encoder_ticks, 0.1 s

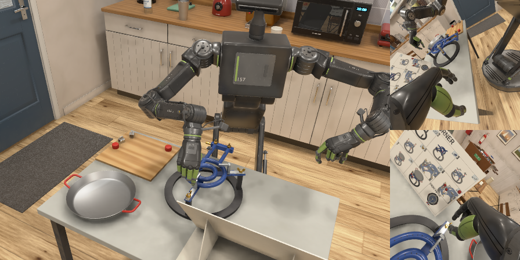R joints 53 38 -47 99 37 -83 43, 572 -206 173, 2 0 -100, 100 -2 2, 5, tips 16 32 124, 15 61 125, 7 44 73, -10 40 65, -21 40 58. L joints 64 72 -69 100 117 -75 -68, 396 299 165, -5 -1 -100, -1 100 -1, 66, tips 15 -6 124, 23 -87 125, 6 -87 125, -10 -40 66, -22 -39 60. Torso joints 416. Base. Camera 1455 -161 967, -83 -5 -56, -8 100 3
2653,2482,1518,3178,2464,1101,2540,5,16,32,124,15,61,125,7,44,73,-10,40,65,-21,40,58,2779,2870,1268,3183,3384,1200,1273,66,15,-6,124,23,-87,125,6,-87,125,-10,-40,66,-22,-39,60,416,0,0,2048

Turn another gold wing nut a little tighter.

2667,2506,1529,3212,2586,1139,2377,4,15,33,124,15,61,125,7,44,74,-10,41,66,-21,39,59,2779,2870,1268,3183,3384,1200,1273,66,15,-6,124,24,-88,126,6,-88,125,-10,-40,65,-21,-39,59,416,0,0,2048
